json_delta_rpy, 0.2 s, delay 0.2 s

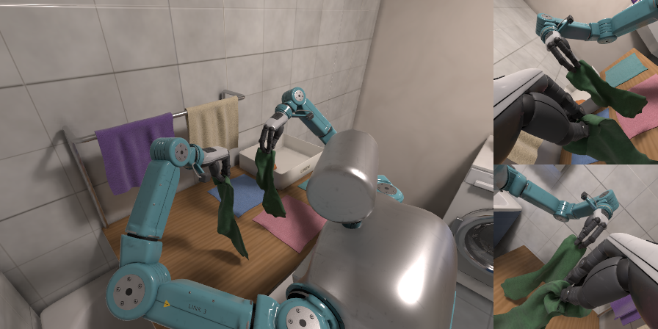R 483 -170 360, 0 36 -93, 1 93 36, 0, tips 15 35 125, 21 50 126, 3 51 127. L 489 39 352, 3 -33 -94, -11 94 -33, 0, tips 15 -35 125, 22 -50 126, 4 -48 125. Base. Camera 30 456 762, 57 -64 -51, -75 -66 -1

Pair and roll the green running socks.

{"right": {"position": {"x": 1.4, "y": -16.9, "z": 2.1}, "grip": 0.00}, "left": {"position": {"x": 1.3, "y": -21.8, "z": 1.5}, "rotation": {"roll": -0.9, "pitch": 0.1, "yaw": -0.5}}}
